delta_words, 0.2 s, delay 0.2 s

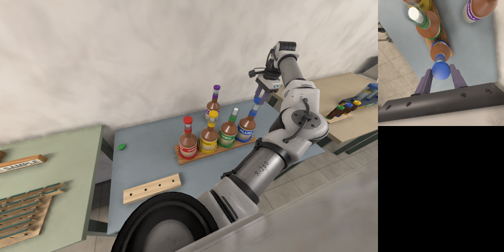R 363 392 540, 0 100 0, -14 0 99, 42. Base. Head -20 48. Camera 1452, 0 74 67, 100 0 0

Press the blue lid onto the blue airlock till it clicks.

R right 3 down 5 near 4 tipaway 0 close 11 B500500500 E501500
